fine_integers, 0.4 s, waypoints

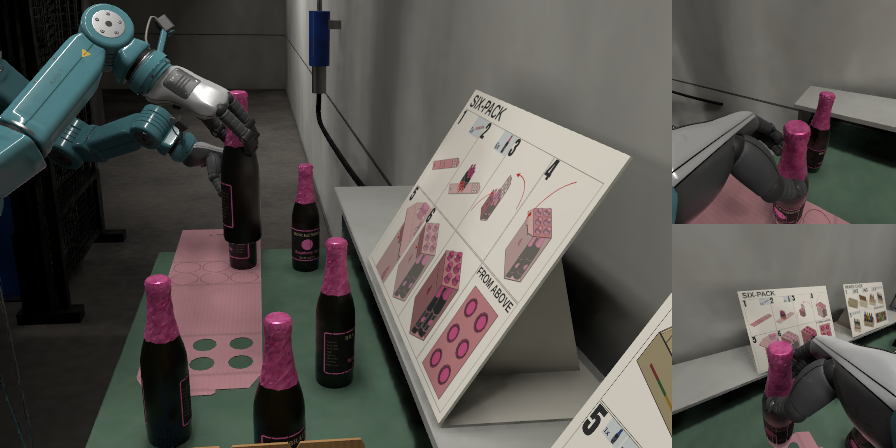R 618 -199 342, 47 43 -77, 67 -74 0, 34, tips 15 22 124, 21 70 125, 4 73 125. L 611 154 156, 47 -49 -74, -72 -69 0, 50, tips 15 -13 124, 21 -78 126, 4 -78 125. Base. Camera 646 -1143 540, 11 94 -33, 99 -12 2
61768,-19892,34164,-25651,-9851,-9180,3399,1495,2249,12395,2106,6952,12536,386,7344,12533,61075,15404,15553,24693,-10555,9611,5005,1512,-1292,12404,2103,-7787,12559,378,-7808,12532,0,0,0

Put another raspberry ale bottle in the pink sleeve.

61704,-19673,34280,-25587,-9956,-9160,1949,1879,5138,11410,2035,5130,12004,401,6206,12225,60736,15771,16161,24689,-10560,9614,5446,1502,-1155,12421,2104,-8205,12559,378,-8208,12532,1,-15,-1
